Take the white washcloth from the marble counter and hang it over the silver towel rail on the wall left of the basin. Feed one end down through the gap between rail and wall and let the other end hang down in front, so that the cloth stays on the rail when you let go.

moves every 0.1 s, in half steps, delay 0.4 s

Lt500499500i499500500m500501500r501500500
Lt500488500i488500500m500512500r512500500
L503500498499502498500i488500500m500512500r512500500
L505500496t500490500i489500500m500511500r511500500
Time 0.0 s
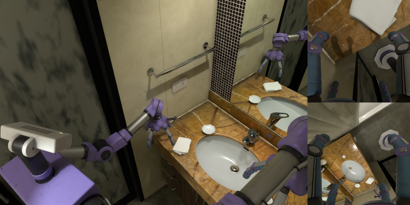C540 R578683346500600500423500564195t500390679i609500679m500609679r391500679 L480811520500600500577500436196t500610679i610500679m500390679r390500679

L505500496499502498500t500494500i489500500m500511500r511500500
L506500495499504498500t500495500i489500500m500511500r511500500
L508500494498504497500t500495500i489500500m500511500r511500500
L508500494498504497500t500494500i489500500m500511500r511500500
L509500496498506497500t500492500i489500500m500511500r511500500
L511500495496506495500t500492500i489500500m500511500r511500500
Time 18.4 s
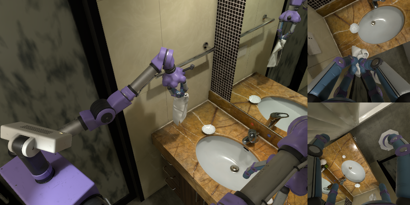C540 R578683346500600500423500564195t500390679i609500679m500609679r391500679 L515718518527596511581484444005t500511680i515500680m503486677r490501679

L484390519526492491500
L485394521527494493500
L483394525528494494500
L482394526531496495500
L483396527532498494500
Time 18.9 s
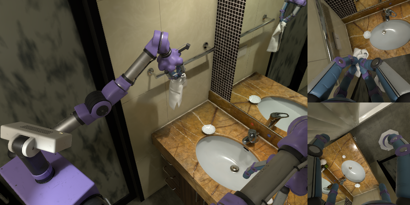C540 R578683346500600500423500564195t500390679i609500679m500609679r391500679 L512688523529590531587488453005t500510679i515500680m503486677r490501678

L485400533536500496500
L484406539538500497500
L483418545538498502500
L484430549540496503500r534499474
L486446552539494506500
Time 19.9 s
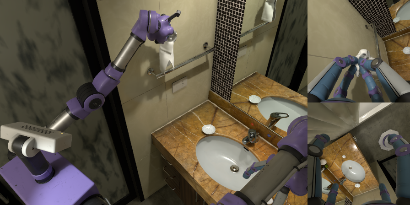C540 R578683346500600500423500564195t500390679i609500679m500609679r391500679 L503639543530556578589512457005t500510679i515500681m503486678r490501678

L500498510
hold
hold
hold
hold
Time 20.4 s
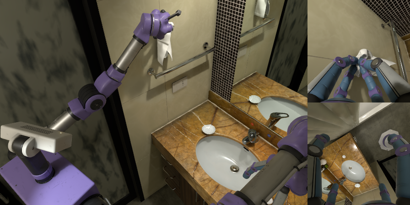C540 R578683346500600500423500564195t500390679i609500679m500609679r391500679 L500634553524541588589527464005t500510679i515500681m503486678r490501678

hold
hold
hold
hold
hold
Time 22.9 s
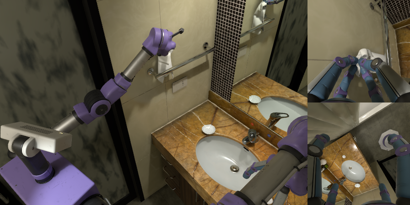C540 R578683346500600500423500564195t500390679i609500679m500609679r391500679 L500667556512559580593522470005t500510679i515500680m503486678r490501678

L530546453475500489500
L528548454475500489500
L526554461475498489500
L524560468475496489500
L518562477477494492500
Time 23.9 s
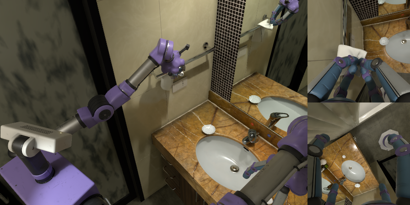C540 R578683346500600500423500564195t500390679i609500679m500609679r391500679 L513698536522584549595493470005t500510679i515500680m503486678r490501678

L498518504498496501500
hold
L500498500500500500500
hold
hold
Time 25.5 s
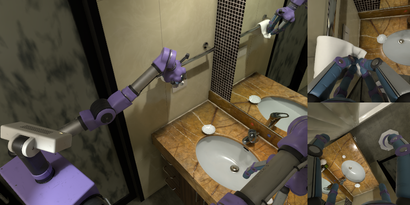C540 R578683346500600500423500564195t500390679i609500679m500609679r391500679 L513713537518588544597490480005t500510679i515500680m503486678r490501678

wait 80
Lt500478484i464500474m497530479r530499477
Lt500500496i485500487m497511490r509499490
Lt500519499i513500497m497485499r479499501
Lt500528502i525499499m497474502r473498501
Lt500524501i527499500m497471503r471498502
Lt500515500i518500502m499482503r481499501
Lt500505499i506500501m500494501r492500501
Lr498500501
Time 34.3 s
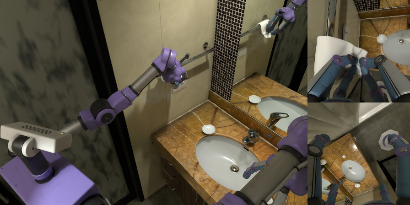C540 R578683346500600500423500564195t500390679i609500679m500609679r391500679 L513713537518588544597490480019t500520678i518500677m501482675r483501677

Li499500500r501500500
Lm500501500r501500500
hold
hold
L501496494499500498500
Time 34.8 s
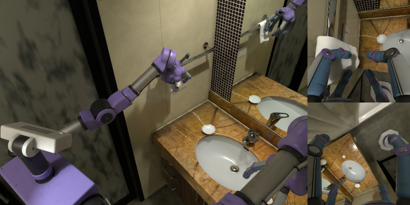C540 R578683346500600500423500564195t500390679i609500679m500609679r391500679 L513713537518588544597490480061t500540679i540500679m500459679r459500679

L502488486496502498500
L505474474492504496500
L509460461487506492500
L510450453484508492500
L511446447483508490500
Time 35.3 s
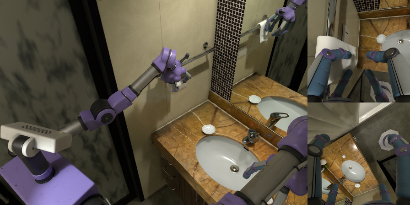C540 R578683346500600500423500564195t500390679i609500679m500609679r391500679 L513713536519588544597489480061t500540679i540500679m500460679r460500679

L509450451484508492500
L507464462488506494500
L505478476492504496500
L502490489
hold
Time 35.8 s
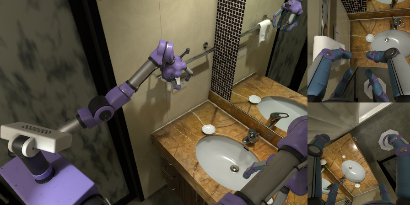C540 R578683346500600500423500564195t500390679i609500679m500609679r391500679 L516701524528591532595479476061t500540679i540500679m500460679r460500679

hold
hold
hold
hold
hold
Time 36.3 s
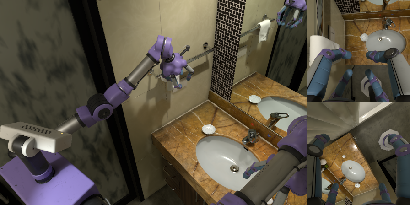C540 R578683346500600500423500564195t500390679i609500679m500609679r391500679 L517697520531591527594476474061t500540679i540500679m500460679r460500679

hold
hold
hold
hold
hold
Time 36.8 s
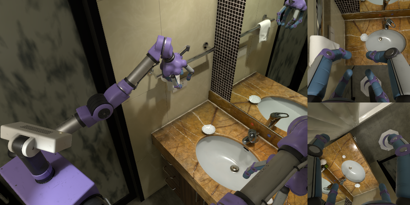C540 R578683346500600500423500564195t500390679i609500679m500609679r391500679 L517697520531591527594476475061t500540679i540500679m500460679r460500679

hold
hold
hold
hold
hold
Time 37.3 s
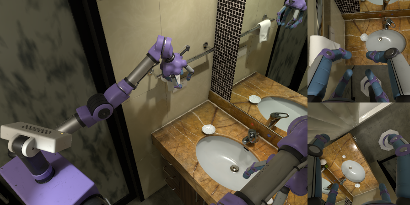C540 R578683346500600500423500564195t500390679i609500679m500609679r391500679 L517697520531591527594476475061t500540679i540500679m500460679r460500679

hold
hold
hold
hold
hold
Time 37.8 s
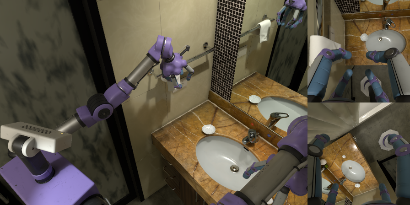C540 R578683346500600500423500564195t500390679i609500679m500609679r391500679 L517697520531591527594476475061t500540679i540500679m500460679r460500679

hold
hold
hold
hold
hold
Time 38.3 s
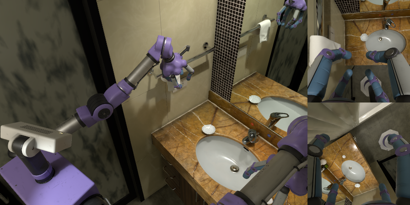C540 R578683346500600500423500564195t500390679i609500679m500609679r391500679 L517697520531591527594476475061t500540679i540500679m500460679r460500679

done
